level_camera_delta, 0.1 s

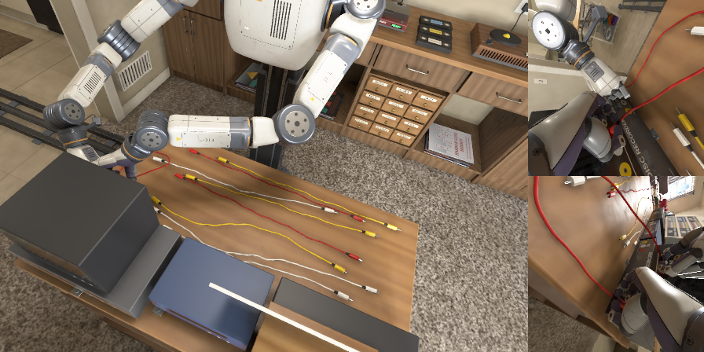R -414 746 475, -29 84 -46, 92 11 -37, 0, tips 18 37 105, 19 56 108, 6 46 63, -10 43 56, -22 42 50. L -311 671 434, -12 84 -52, 92 -10 -38, 1, tips 19 -34 107, 19 -56 107, 7 -45 62, -10 -43 56, -22 -42 51. Camera 1572, 8 79 61, 99 -10 0

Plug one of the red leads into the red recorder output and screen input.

R500501498500500500500t501512494i503485490m500500500r500500500l501500500 L500501496500500500499t501484491i502513492m500500501r500500500l500500500
